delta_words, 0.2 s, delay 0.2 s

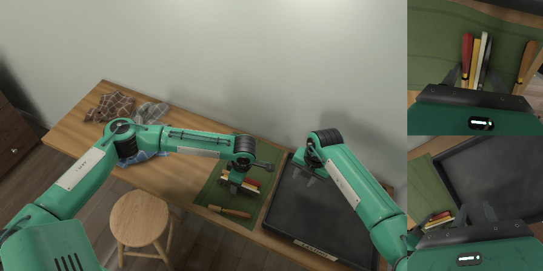R 329 822 433, 0 100 0, 81 0 -58, 40. L 126 906 464, 1 100 0, -44 0 -90, 71. Base. Camera 927, 0 80 60, 100 0 0

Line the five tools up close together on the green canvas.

R right 0 L right 2 up 13 near 2 B500500500
